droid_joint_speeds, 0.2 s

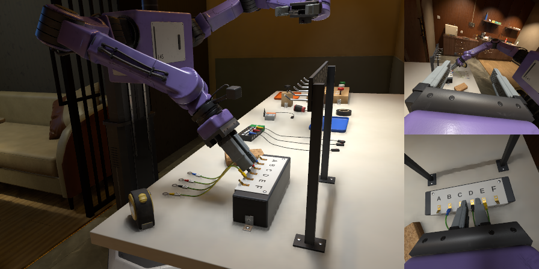R joints 106 69 50 93 65 30 24, 624 -406 89, 65 8 -76, 12 -99 0, 18. L joints 127 34 39 73 64 -94 106, 565 94 424, -17 -98 -7, -99 17 2, 94. Torso joints 759. Camera 897 -1021 354, -51 81 -29, 85 52 -4

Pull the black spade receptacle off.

[-0.01, -0.02, 0.00, -0.02, 0.02, -0.01, 0.00, 0.80, -0.02, -0.01, 0.01, -0.03, 0.01, -0.02, 0.01, 0.00, 0.000]
